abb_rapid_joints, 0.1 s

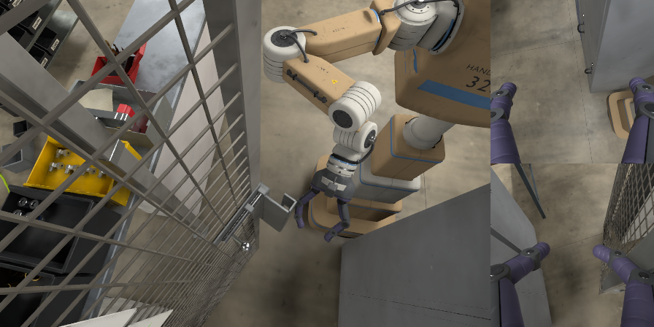R joints 86 69 -80 126 -72 -45 -110, 484 -408 1252, 77 -17 -61, -31 -94 -14, 49, tips 0 -34 146, 0 32 146. L joints 169 2 62 123 84 45 -147, 172 514 1458, 63 2 -78, -10 -99 -10, 126, tips 0 75 146, 0 -74 147. Torso joints 730. Camera 612 -518 1894, -38 -12 -92, -19 98 -5
T_ROB_R: MoveAbsJ [85.9,68.8,-79.8,126.1,-72.4,-45.4,-110.5], vmax, fine, tool0;
T_ROB_R: g_MoveTo 49.1;
T_ROB_R: Set_thumb [0.0,-33.9,146.0];
T_ROB_R: Set_index [0.0,31.7,146.4];
T_ROB_L: MoveAbsJ [168.6,1.9,62.2,123.5,83.7,45.3,-146.6], vmax, fine, tool0;
T_ROB_L: g_MoveTo 126.1;
T_ROB_L: Set_thumb [0.0,74.6,146.0];
T_ROB_L: Set_index [0.0,-74.1,146.5];
Set_torso [730.2];

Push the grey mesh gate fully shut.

T_ROB_R: MoveAbsJ [85.2,74.9,-79.0,128.3,-71.9,-44.8,-110.7], vmax, fine, tool0;
T_ROB_R: g_MoveTo 50.9;
T_ROB_R: Set_index [0.0,33.9,147.2];
